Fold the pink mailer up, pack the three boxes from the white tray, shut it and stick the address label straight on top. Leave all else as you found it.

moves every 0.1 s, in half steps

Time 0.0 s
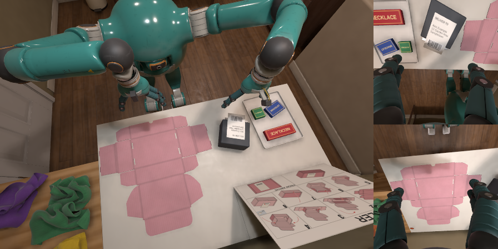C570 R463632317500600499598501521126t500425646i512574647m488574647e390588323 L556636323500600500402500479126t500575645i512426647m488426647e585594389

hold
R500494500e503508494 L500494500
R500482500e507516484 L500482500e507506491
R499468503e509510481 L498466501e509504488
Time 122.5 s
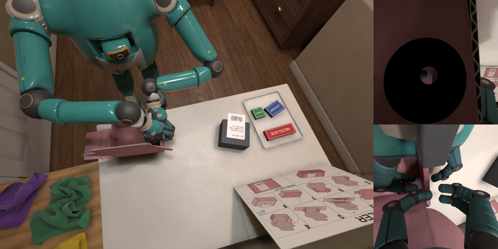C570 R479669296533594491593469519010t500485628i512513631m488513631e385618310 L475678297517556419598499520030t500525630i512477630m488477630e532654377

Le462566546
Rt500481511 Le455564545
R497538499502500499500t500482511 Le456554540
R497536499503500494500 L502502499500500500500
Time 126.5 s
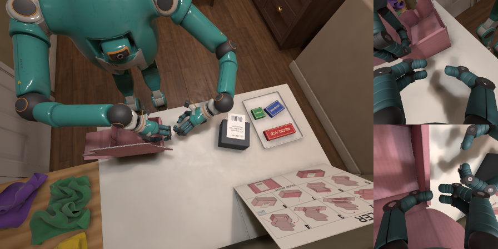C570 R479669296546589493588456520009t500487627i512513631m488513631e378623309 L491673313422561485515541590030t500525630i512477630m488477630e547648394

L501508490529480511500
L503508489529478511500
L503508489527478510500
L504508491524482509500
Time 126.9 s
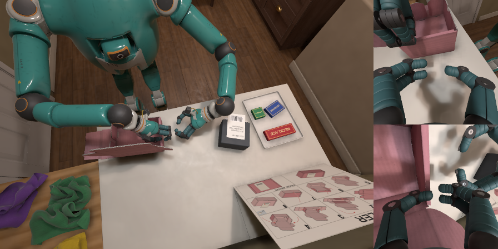C570 R479669296546589493588456520009t500486627i512513631m488513631e378623309 L491674311420559485497521598030t500525630i512477630m488477630e546648393

L502508492523484507500
Rt500478513 L503504494516488507500
L502504496509494504500
hold
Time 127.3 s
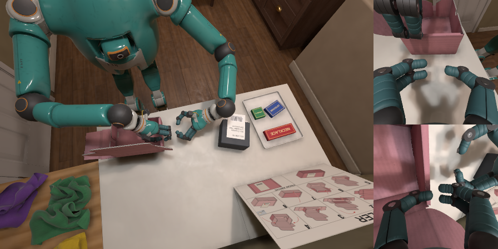C570 R479669296546589493588456520009t500486628i512513631m488513631e378623309 L492675310419557485488508599030t500525630i512477630m488477630e546649393

hold
Rt500479512
hold
L501502495
L500504493
L501504495
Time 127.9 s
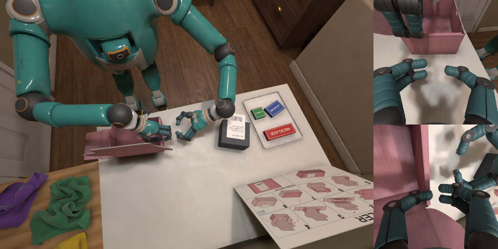C570 R479668296546589493588456520010t500486628i512513631m488513631e378623309 L492675310419557485488508599030t500525630i512477630m488477630e546648392

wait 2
Rt500480512 Li500499501m500499501
Lt500512507i500488508m500488508
Lt500538511i500461513m500461513
Rt500480511 Lt500561502i500436503m500436503
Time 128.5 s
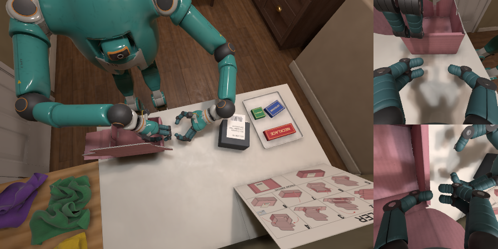C570 R479668296546589493588456520009t500486628i512513631m488513631e378623309 L492675310419557485488508599060t500539638i512462640m488462640e546649392

Lt500560490i500441492m500440492
Lt500539487i500459485m500458485
Lt500520489i500480489
hold
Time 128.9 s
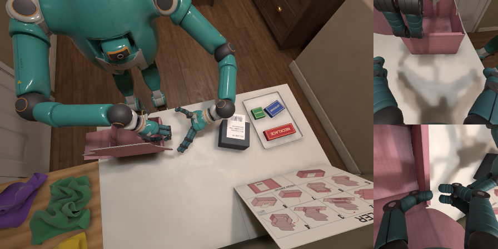C570 R479669296546589493588456520009t500486628i512513631m488513631e378623309 L492675310419557485488508599126t500599628i512400631m488399630e546649392

hold
L489508490499500503500t500497502i500504502m500505502
L474514483497500506500t500495504i500504503m500504503
L458520476496500509500t500497502i500503501m500503501
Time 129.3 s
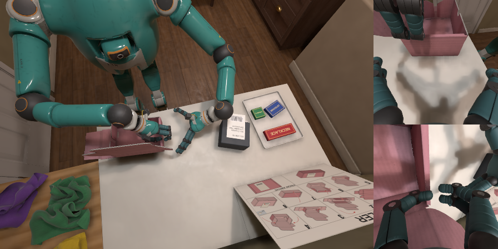C570 R479669296546589493588456520009t500486628i512513631m488513631e378623309 L489676308418555485488509599126t500599628i512401631m488401631e544650391

L447524473495500512500t500492507i500508505m500508505
L445520477494502513500t500496504i500510506m500510506
L449514484494502513500t500493506
L461508488496500509500t500488509i500510507m500510507
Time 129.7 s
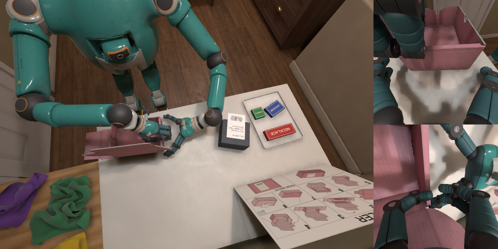C570 R479669296546589493588456520009t500486628i512513631m488513631e378623309 L477679304413546484488512599126t500593634i512410636m488410637e537657387

L474506492498500508500t500487509i500511507m500511507
L488504495t500487508i500513508m500513508
L498502497t500499500i500513506m500513506
Lt500489505i500508503m500507502
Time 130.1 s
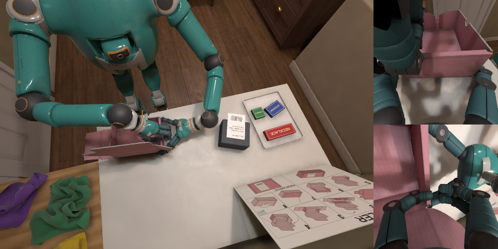C570 R479669296546589493588456520009t500486628i512513631m488513631e378623309 L473680303411543483488513598126t500585640i512419643m488424645e535658387

L501502497t500473509i500517506m500515504
L501500497t500458511i500527507m500524505
Lt500459510m500524505
Rt500481511 Lt500457510i500530509m500529507
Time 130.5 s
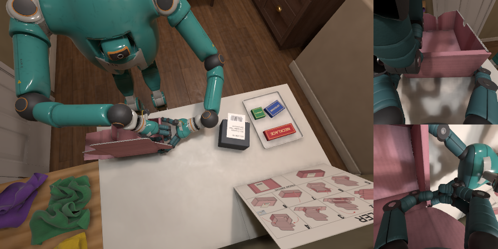C570 R479669296546589493588456520009t500486628i512513631m488513631e378623309 L473680304411543484488512599126t500581642i512423643m488428646e535658387

L500500493497500499500
Lt500459509i500527508m500528506
L499502494t500462510i500525508m500525506
Lt500466509i500522507m500522505
Lt500472509i500516506m500517505
Lt500477508i500512505m500513504
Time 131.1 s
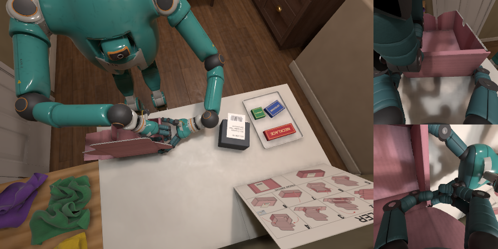C570 R479669296546589493588456520009t500486628i512513631m488513631e378623309 L474680304411543484488512599126t500582641i512422643m488427646e535658387

Rt500481510 Lt500481507i500509504m500510503
Rt500474509i500506500m500506500 Lt500470509i500518506m500519505
R497528502t500463507i500515500m500515500 Lt500464510i500524508m500524506
R495516503502500503500t500456505i500518500m500518500 Lt500464510
R486500504502502508500t500458505 Lt500461510i500525508m500528506
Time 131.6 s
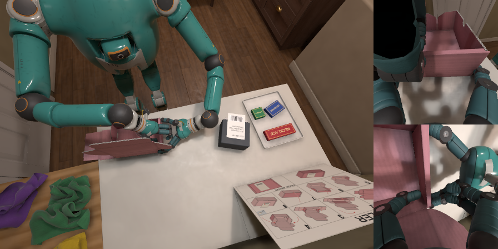C570 R478670297543590494589459520056t500454633i512527631m488527631e378622309 L473680303411543484488512599126t500581642i512423644m488427646e535658387

R485472506499502505500t500486501 Lt500459509i500527507m500530506
R470446513498502508500t500514498 Lt500461509i500525507m500529506
R454448520498502513500t500521497e475456489 Lt500463509i500524507m500528506
R435456520499502514500t500516497 Lt500470509i500518507m500522506
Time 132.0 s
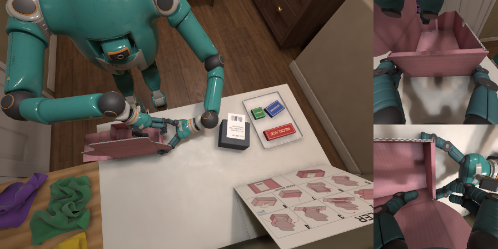C570 R470659300536593492592466519053t500462631i512532631m488532631e375616307 L473679303411543484488513598126t500581642i512423644m488427646e535658386

R420468514502502515500 Lt500477508i500513506m500516505
R410480504504500514500t500503500 Lt500481506i500510504m500513504
R405492496505500513500 Lt500472509i500520507m500523506
R404500491509500511500t500501500 Lt500469509i500522507m500526506
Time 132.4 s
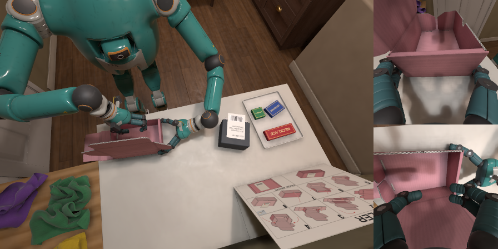C570 R449655301527596494595474517048t500467630i512532631m488532631e362611306 L473680303411543483488513598126t500580642i512421643m488426646e535658387

R402500488509500511500 Li500522507m500527506
R401500486509500511500 Lt500468508i500523507m500528506
R404500487508500509500e424484517 Lt500463509i500526508m500531507
R404504487508502509500t500499500 Lt500462509m500532506
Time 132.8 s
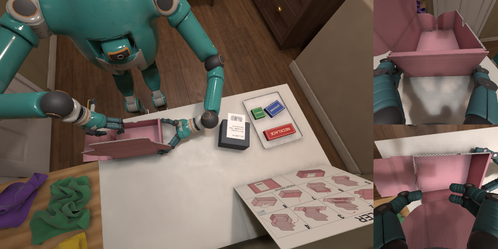C570 R428654298520598499597480516047t500467630i512532631m488532631e345609309 L473679303411543483488513598126t500580642i512423644m488427646e535658387

R404506487507502508500 Lt500463509
R406516486 Lt500464508i500524507m500531506
R407524483503500501500
R410532481502500496500 Lt500466508i500523507
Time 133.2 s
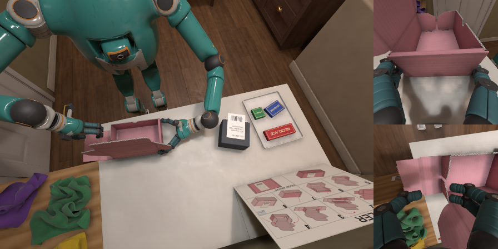C570 R407658295519598503597481514048t500467630i512532631m488532631e327608316 L473680303411543484488513598126t500580642i512423644m488427646e535658386

R412538480502500492500
R424550485503500485500 Lt500467509i500521507m500530506
R440560489502500480500e440508552 Lt500468509m500529506
R460562491504500479500e456508540 Lt500469509i500520507m500528506
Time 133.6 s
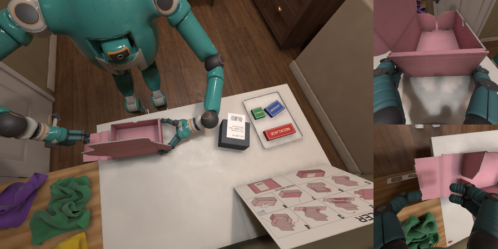C570 R392669292531595504594469514048t500467630i512532631m488532631e312609328 L473679303411543483488513598126t500581642i512423644m488427646e535658387

R475554494502500480500e472512528 Li500519507
R489536497501500486500e483516519 Lt500469509
R495516499500500493500
hold
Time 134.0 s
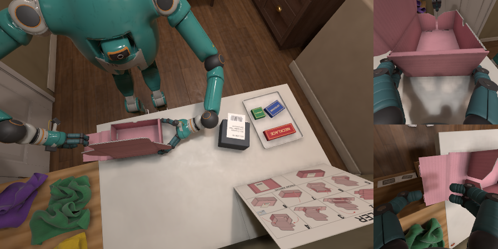C570 R389676292539592506591460514048t500467630i512532631m488532631e307611333 L473680303411543483488513598126t500581642i512422644m488427646e535658387

hold
Lt500470508
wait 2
Lt500472508i500519506
hold
R503502501 Li500518506
hold
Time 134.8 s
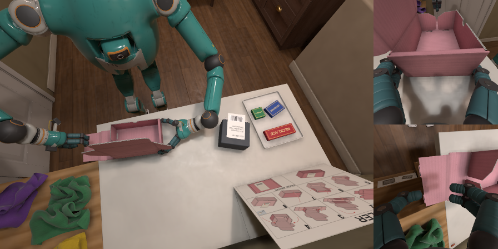C570 R390676292539592506591461514048t500467630i512532631m488532631e307612333 L473680303411543483488512598126t500581642i512422644m488427646e535658387

Lt500471508m500529506
Li500518506
hold
R500506500
R499514498
R499530498501500497500
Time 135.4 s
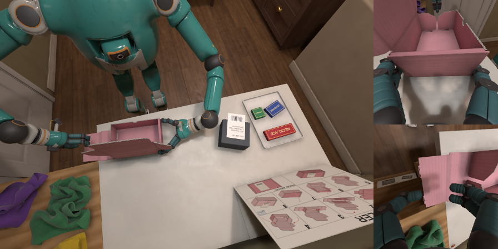C570 R390678292539592506591461514048t500467630i512532631m488532631e308612332 L473680303411543483488512598126t500581642i512423644m488427646e535658387

R502544499501500495500 Lm500530506
R509546499501500495500
R519536501501500495500
R532522502500500493500
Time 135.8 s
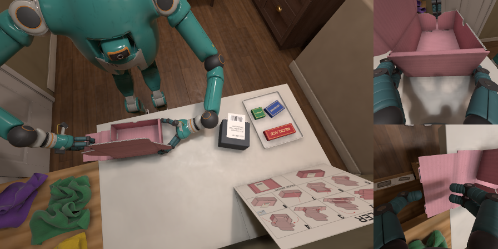C570 R392686292543590507589457514048t500467630i512532631m488532631e309618332 L473680303411543483488512598126t500581642i512423644m488427646e535658387

R541508506499500491500
R542492508500500493500 Lt500486506i500509504m500515505
R536478507501500495500 Lt500499500i500500501m500500501
R531466505 Lt500501500i500499499m500499500
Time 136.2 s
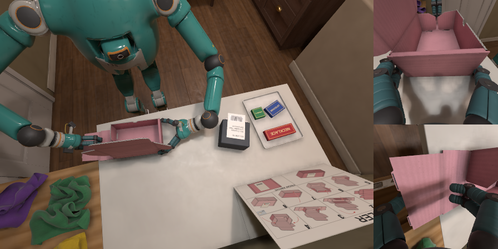C570 R400685293547588507587452513048t500466630i512532631m488532631e312621330 L473680303411543483488512598126t500582641i512421643m488426646e535658387

R525456504500500500500t500501500 Lt500501500i500500499m500499500
R523452503499500505500 Li500501500
R525452504499500510500 Lt500492504i500498499m500501500
R532456507499500510500e528478472 Lt500487506i500501501m500506502
